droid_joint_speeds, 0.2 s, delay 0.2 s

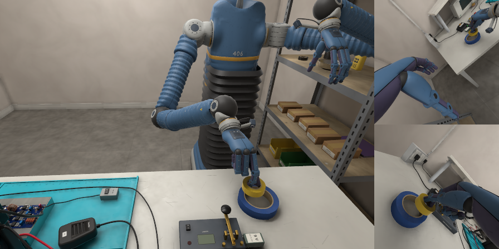R joints 43 22 -27 99 13 -63 25, 905 -179 68, 43 5 -90, 89 11 44, 0, tips 47 55 139, 23 52 142, 6 31 67, -8 28 62. L joints 93 49 -67 128 65 -98 72, 613 160 294, 0 0 -100, -100 0 0, 116, tips 15 27 139, 23 -111 142, 6 -111 142, -10 -112 137. Torso joints 287. Camera 1331 -383 502, -87 7 -49, 7 100 2

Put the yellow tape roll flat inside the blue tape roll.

[0.00, -0.03, -0.01, -0.02, -0.03, 0.01, 0.01, 1.00, 0.000, 0.000, 0.000, 0.000, 0.000, 0.000, 0.000, 0.000, 0.000, 0.000, 0.000, 0.000, 0.00, 0.00, 0.00, 0.00, 0.00, 0.00, 0.00, 0.00, 0.000, 0.000, 0.000, 0.000, 0.000, 0.000, 0.000, 0.000, 0.000, 0.000, 0.000, 0.000, 0.000]
